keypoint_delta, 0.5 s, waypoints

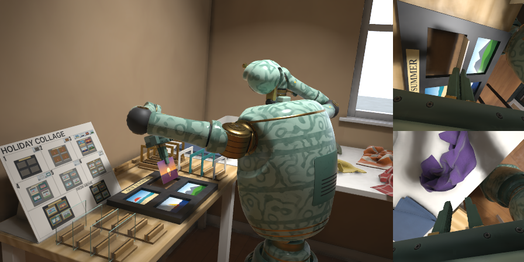R 412 369 1794, 0 100 -1, 50 -1 -87, 26. L -97 498 1466, 34 91 -24, 84 -41 -36, 1. Base. Camera 605, 1 24 97, 100 -6 0

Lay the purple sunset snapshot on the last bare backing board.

R500500500 L502502498497500499504497496 B500500500
